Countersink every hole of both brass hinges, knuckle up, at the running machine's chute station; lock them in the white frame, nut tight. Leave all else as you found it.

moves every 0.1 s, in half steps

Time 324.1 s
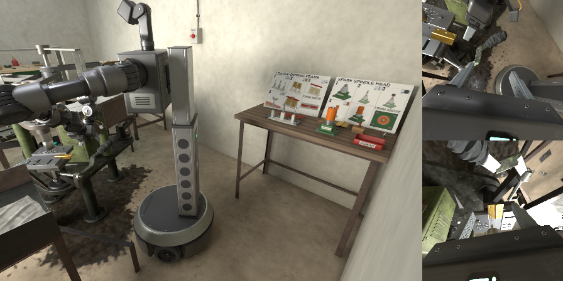C527 R301653547458590488528500404081e329567610 L336632513486574566598500520078e344552410

R419552470499526506500
R436542480499520506500
R455530488498514504500
R475516492
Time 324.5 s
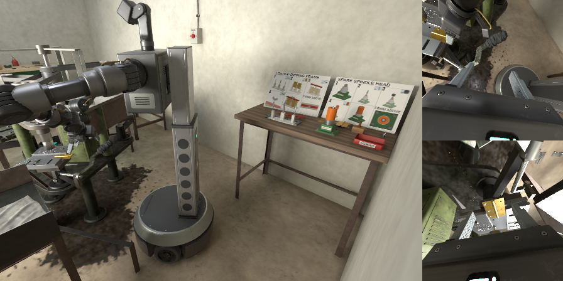C527 R287662541454589495511500401081e331573599 L336632512486574566598500520078e344552410

hold
hold
hold
hold
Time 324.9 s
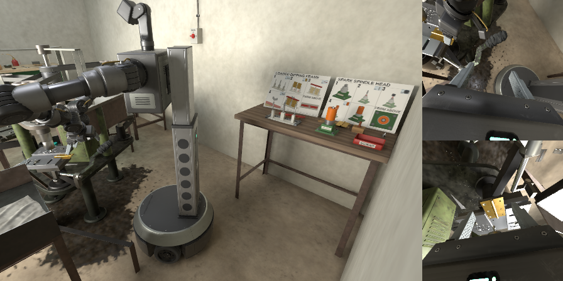C527 R285663540453588496510500400081e331574598 L336632513486574566598500520078e344552410

hold
hold
hold
hold
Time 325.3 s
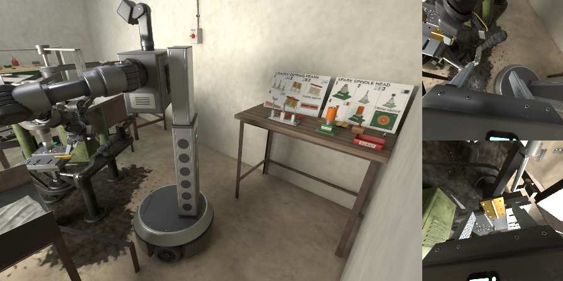C527 R285663540453588495510500400081e331574598 L336632513486574566598500520078e344552410

hold
hold
hold
hold
